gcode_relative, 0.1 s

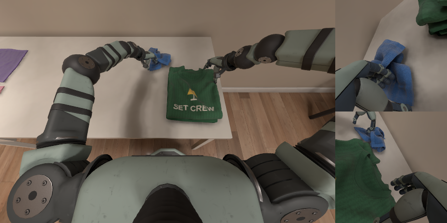R 517 -210 956, 0 0 -100, 94 33 0, 81, tips 13 -9 103, 18 88 105, 3 88 105, -11 88 102. L 692 100 835, 3 -3 -100, -76 64 -4, 51, tips 13 -8 105, 17 -72 106, 3 -71 105, -10 -72 102. Base. Head 0 66. Camera 115 -1 1415, 40 0 -91, 0 -100 0

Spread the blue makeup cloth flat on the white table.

T2 G91 G1 X1.3 Y-1.1 Z-4.7 A0.0 B0.0 C0.0 S51.6
